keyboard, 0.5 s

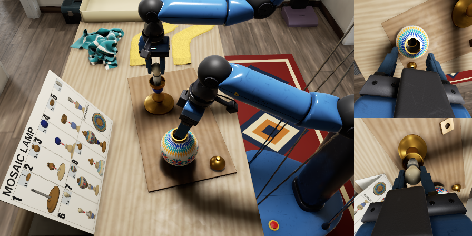R -75 654 749, 0 100 0, 100 0 -5, 34. L 20 635 495, -28 96 10, 34 0 94, 66. Base. Camera 848, 0 78 63, 100 0 0

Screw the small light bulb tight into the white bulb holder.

R> f1 e62 z11
